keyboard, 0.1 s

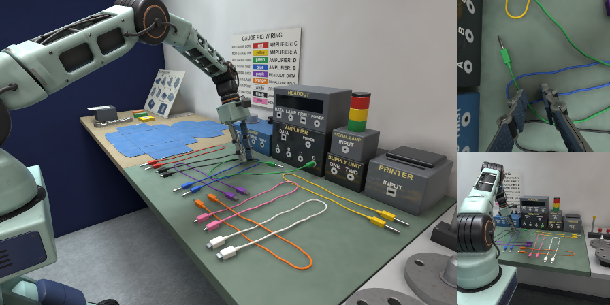R 49 324 849, 25 94 -23, -66 -1 -75, 26. Base. Camera 355, -1 35 94, 100 3 0

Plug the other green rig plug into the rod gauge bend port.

> r1
